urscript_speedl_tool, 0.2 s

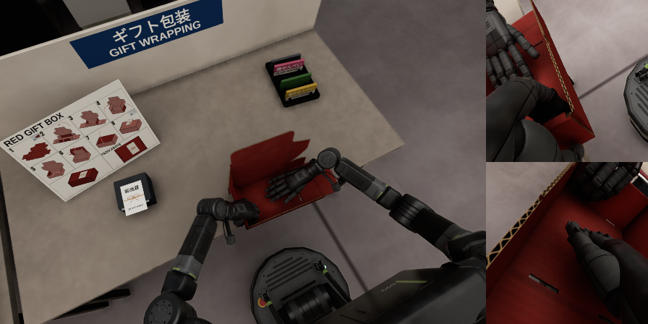R 200 1063 317, -12 99 -11, -92 -15 -37, 29, tips 56 104 74, 27 142 100, 5 154 101, -17 145 97, -40 123 85. L 20 1012 187, 2 99 -15, -92 -4 -40, 30, tips 16 -28 124, 21 -73 125, 4 -74 125, -12 -78 121, -28 -70 109. Base. Camera 1818, 1 92 39, 100 -1 0

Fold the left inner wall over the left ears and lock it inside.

speedl(in_tool([0.000, 0.002, 0.000, 0.00, 0.00, 0.00]), a=5) # right
rq_move(185) # right
set_thumb([0.000, 0.000, 0.000]) # right
set_index([0.000, 0.000, 0.000]) # right
set_middle([0.000, 0.000, 0.000]) # right
set_ring([0.000, 0.000, 0.000]) # right
set_little([0.000, 0.000, 0.000]) # right
speedl(in_tool([0.002, 0.003, -0.004, 0.42, 0.01, 0.00]), a=5) # left
rq_move(187) # left
set_thumb([0.001, -0.008, -0.002]) # left
set_index([0.000, 0.005, -0.001]) # left
set_middle([0.000, 0.000, 0.000]) # left
set_ring([0.000, 0.000, 0.000]) # left
set_little([0.000, 0.000, 0.000]) # left
set_base([0.000, 0.000, 0.00])
